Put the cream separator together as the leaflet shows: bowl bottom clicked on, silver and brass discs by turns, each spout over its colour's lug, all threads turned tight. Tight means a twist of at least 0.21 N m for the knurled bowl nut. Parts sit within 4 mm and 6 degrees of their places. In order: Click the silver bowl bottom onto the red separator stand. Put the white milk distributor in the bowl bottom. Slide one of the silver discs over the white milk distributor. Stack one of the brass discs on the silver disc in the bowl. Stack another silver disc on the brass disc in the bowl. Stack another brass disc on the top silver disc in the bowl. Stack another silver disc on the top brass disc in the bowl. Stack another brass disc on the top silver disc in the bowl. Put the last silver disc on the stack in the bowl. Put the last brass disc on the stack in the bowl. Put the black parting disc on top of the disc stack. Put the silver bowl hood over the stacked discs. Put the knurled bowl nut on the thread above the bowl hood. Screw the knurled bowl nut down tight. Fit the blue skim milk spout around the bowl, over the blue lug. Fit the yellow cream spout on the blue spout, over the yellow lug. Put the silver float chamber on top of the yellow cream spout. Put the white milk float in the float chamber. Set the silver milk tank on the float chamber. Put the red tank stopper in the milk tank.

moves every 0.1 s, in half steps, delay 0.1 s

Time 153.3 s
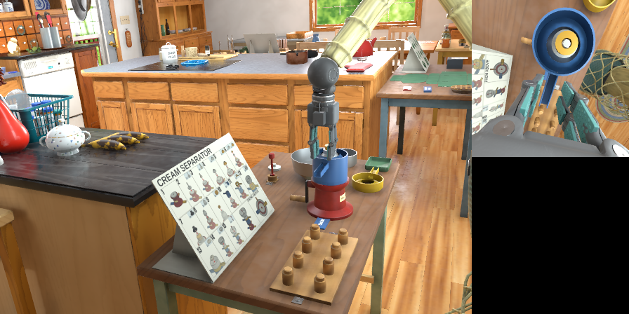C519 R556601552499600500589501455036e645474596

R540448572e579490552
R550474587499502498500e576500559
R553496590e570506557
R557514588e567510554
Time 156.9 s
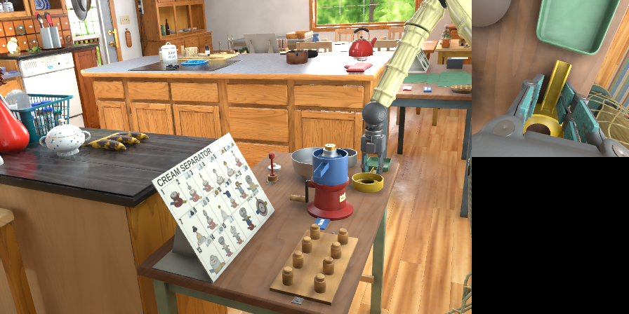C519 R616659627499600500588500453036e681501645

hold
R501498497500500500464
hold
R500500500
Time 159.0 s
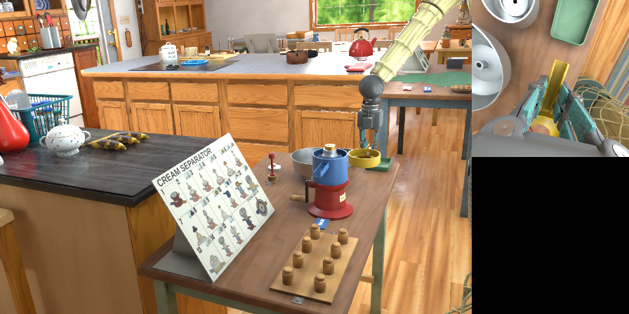C519 R609628620499600500589501454021e697489636

R452416457e499474471
R451418455e493474472
R450420453498498501500e490474471
R450420453e489476472
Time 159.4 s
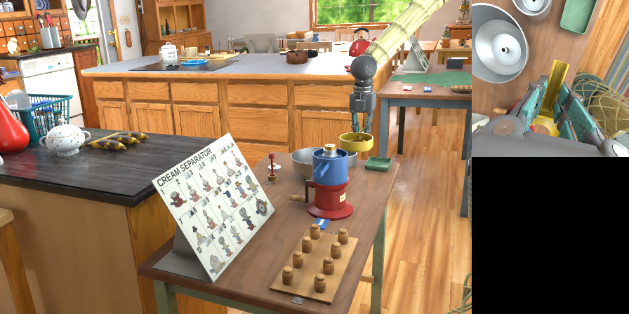C519 R598610611499600500589501454021e696483630

R452420452e486478471
R450420453e484478472
R450422453e479478470
R448424452e476478469
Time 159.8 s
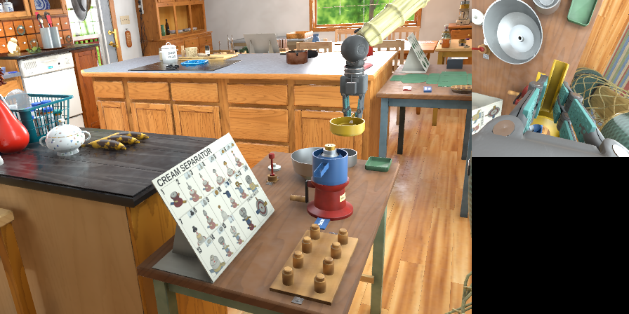C519 R588593601499600500589501454021e692477623

R443436448500498500500e462480468
R441460444e448484467
R449514451e435494476
R465566466e430506490
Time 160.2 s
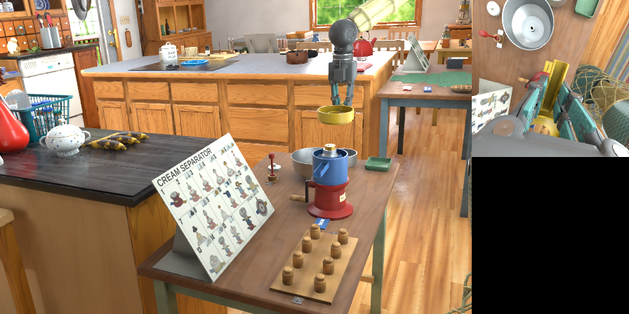C519 R576586589500600500589500455021e681474616

R481590485e437514500
R494588496e450516507
R502570499
R502548499
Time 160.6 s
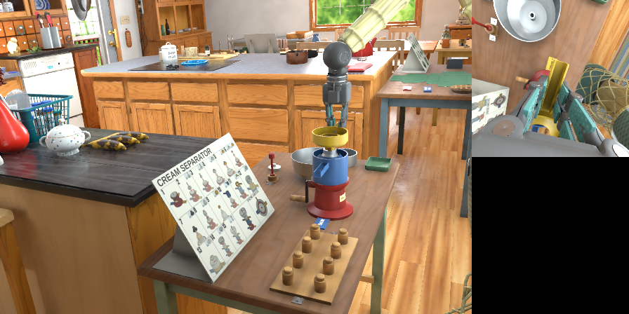C519 R574604587500600500589500455021e669477616

R502524499
hold
R503500501
hold
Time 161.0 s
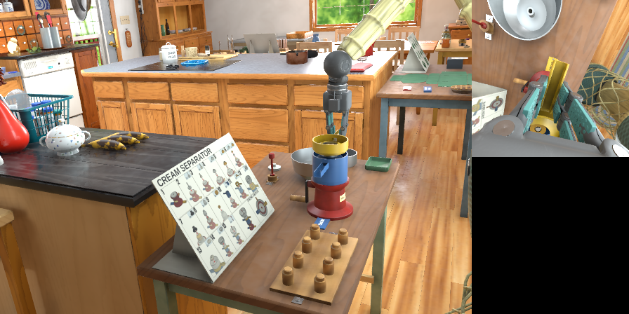C519 R574607587499600500589501455021e667477615

R500500500
hold
R498500501
R498502501500498500500
R499506503
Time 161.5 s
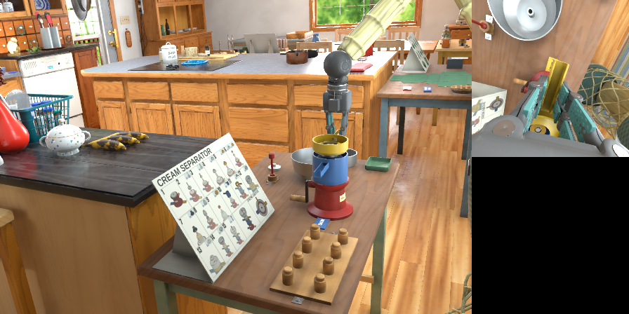C519 R574607588499600500590500456021e667477616

R498512501
R500514500
R500514500
R499512498e495508509
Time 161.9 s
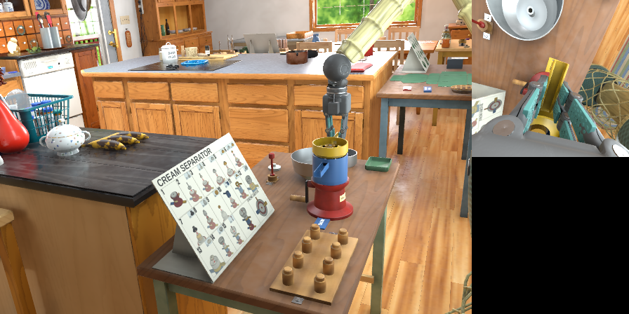C519 R574610588499600500590500456021e665478615

R499510498e495508509
R500508500e497504504
R500502500498500501500e498500501
hold
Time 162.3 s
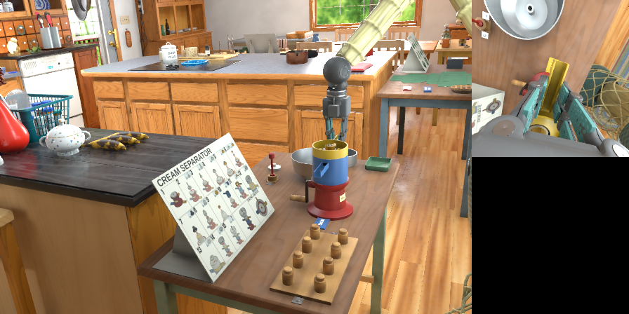C519 R573612588499600499590500456021e664479617

hold
hold
R502500499500500500515
hold
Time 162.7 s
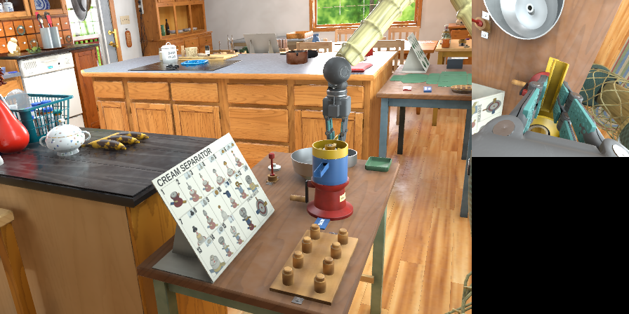C519 R574612588499600499590500456026e664479616

R499500498
hold
R500484500
R500452500e531492500
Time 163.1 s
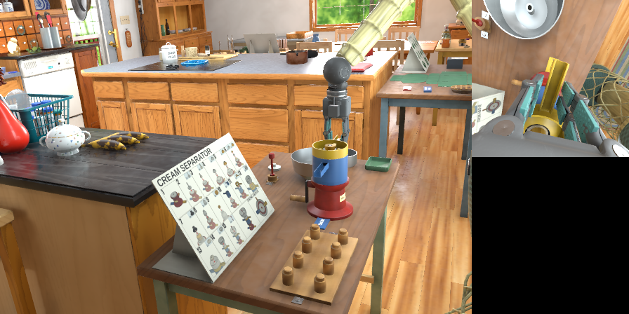C519 R573611588499600499590500456036e665478616

R503422505500492500500e552492510
R509406518500480500500e567498523
R517430543500470500492e569514540
R526478572500466500500e560534559
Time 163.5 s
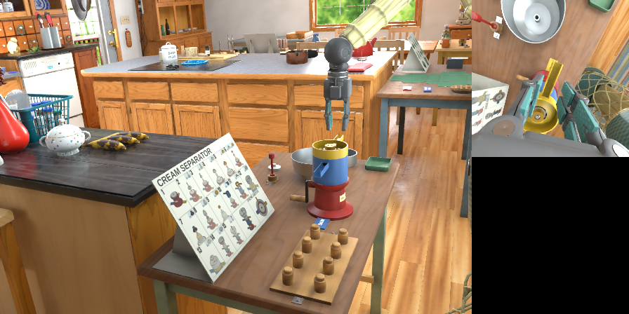C519 R575594592498600499595501468036e678478621

R534522592499466498500e551550571
R535542599502466499500e547556573
R533550595502464499500e544558567
R534550592502464499500e542558562
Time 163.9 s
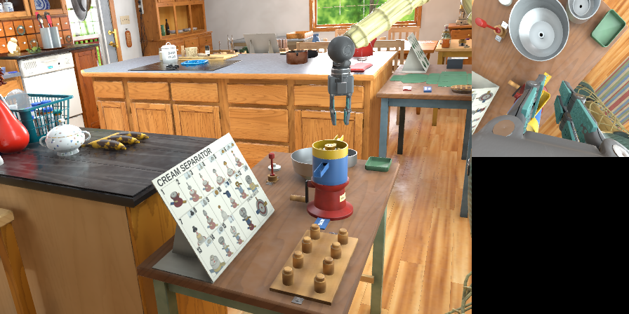C519 R583601613499600499600501494028e689490636

R535550594502464499500e546560558
R536552596500466500500e547562555
R535552594500466500500e545562551
R533552595503464501500e545562547
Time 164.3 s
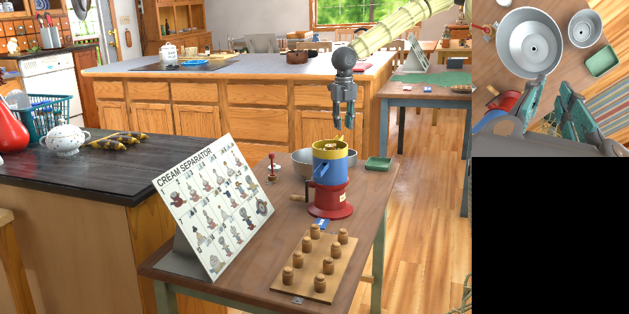C519 R590611633499600498598501519028e699504649

R535552594503464501500e544562541
R535550594502464499500e543562537
R535550594502466499500e541560533
R533552595502466499500e537560531
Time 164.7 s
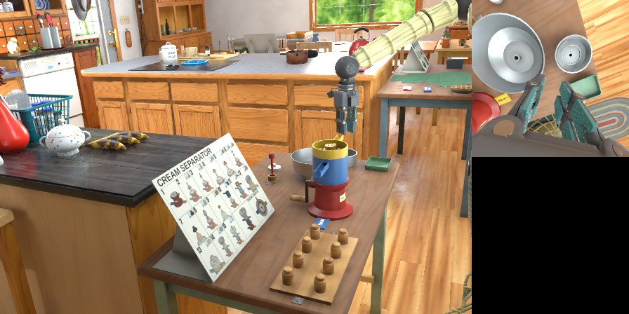C519 R598622653499600499590501544028e709517657

R535552594503464501500e537558526
R533550595503464501500e537558524
R531556585502466499500e524554522
R525566570502468499500
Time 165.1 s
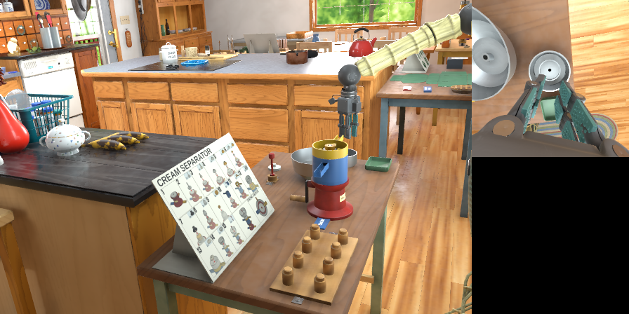C519 R605634673499600499575501566028e717530662

R517566548503474501500
R510558524503486501500
R504538507502494499500
R500516500
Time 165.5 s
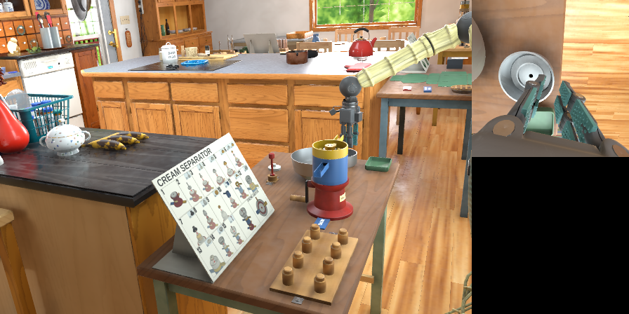C519 R608646680500600499566501575028e715535665

hold
R502500499501500502500
R500500500
hold
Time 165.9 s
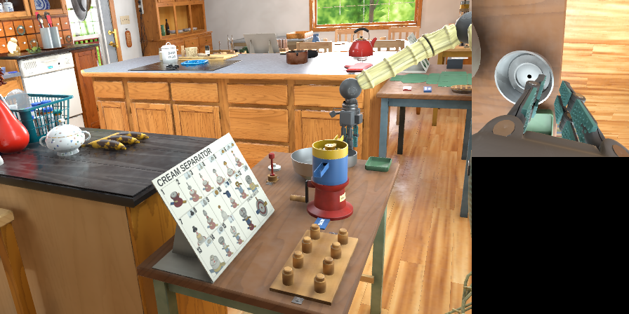C519 R608646680499600499566501575028e716536665

R499502498
R499510498e497510504
R499518498
R500524500
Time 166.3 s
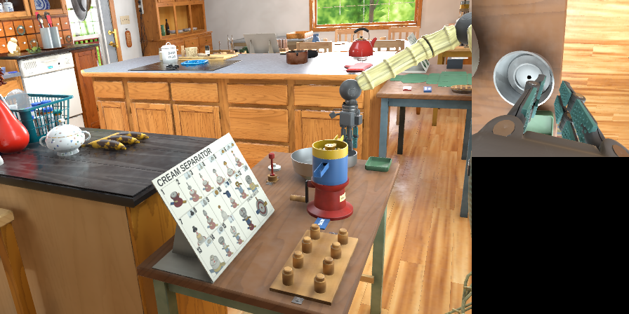C519 R608649680499600500566501575028e715537665

R499522498
R499520498
R499514498
R500506500
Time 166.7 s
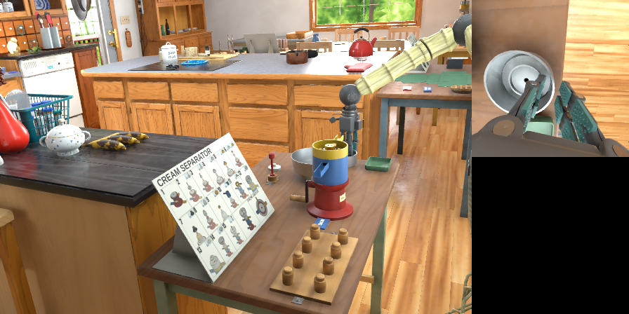C519 R608653680499600500566501575028e713538666

hold
R499498498500500500472
hold
hold
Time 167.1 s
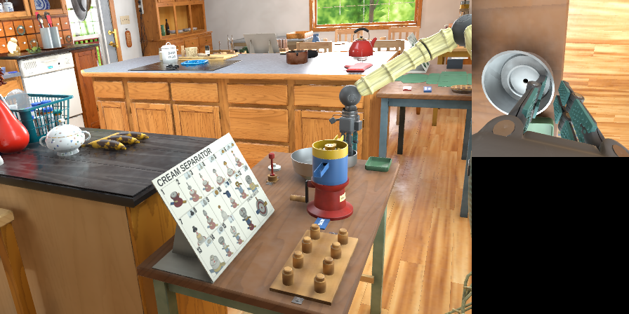C519 R608653680499600499566501575008e713538666

hold
hold
hold
R501468497500496500500e516496497
R501434497500490500500e528490493
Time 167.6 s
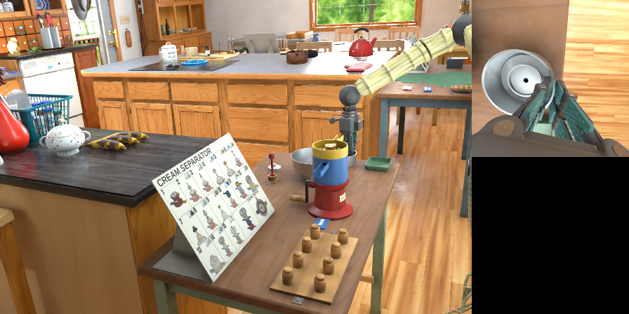C519 R608651680500600500565501576008e714537666

R497404495500482500500e530480489
R493392490500472500500e527476487
R489388483500468500500e522472485
R488390475500466500500e513470485
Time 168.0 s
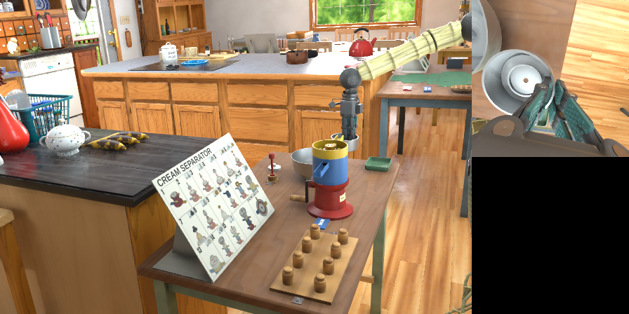C519 R607630678499600500550501586008e720533663

R481392462500466500500e499464485
R473398451499466498500e493462486
R467412438499466498500
R463426425500466500500
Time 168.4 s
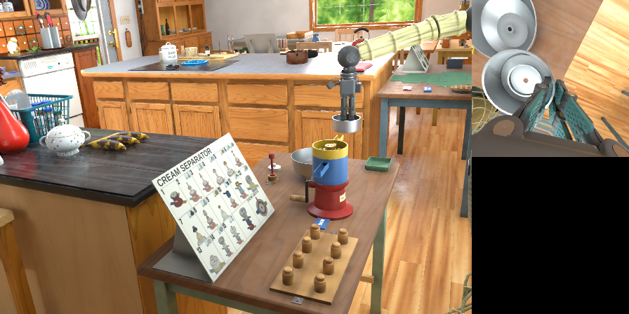C519 R602609668499600500527501596008e719525660

R457446412500468500500e461458484
R451460406500468500500e451462486
R450474402498466501500e446464486
R449476400498466501500e443464484
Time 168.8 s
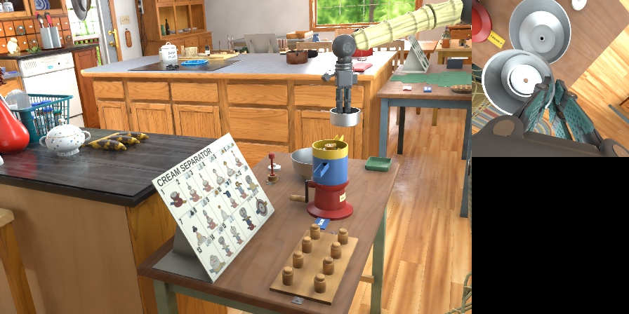C519 R592599649500600500503500600008e709515656

R451478400498466501500e438468484
R449478400498466501500e437468480
R449478400498468501500e434468479
R449478400498468501500e432470475
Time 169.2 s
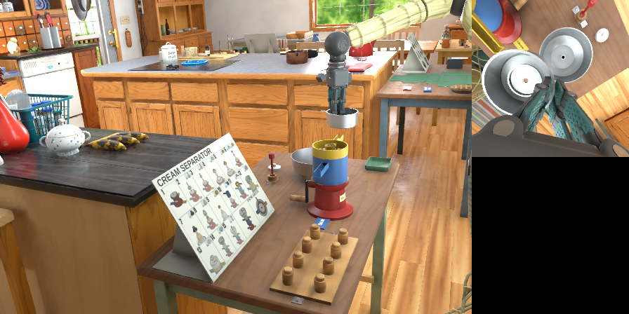C519 R581595628500600500478500598008e695508651

R449478400498466501500e431472474
R448478399498466501500e429474473
R449478400498466501500e428476471
R449480400498466501500e427478469
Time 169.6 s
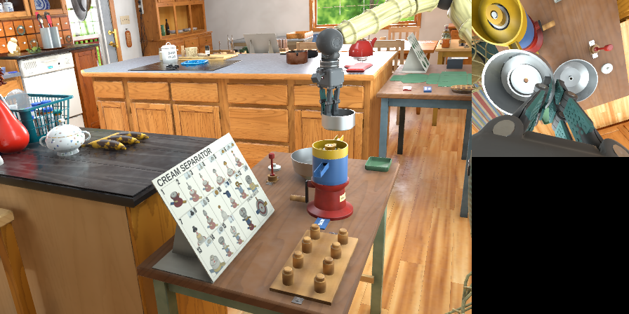C519 R570590607500600500454500589008e680501645

R449484400498468501500e425480466
R449488400498468501500e424484464
R453500405498468501500e423492466
R457512417498472501500e430498470
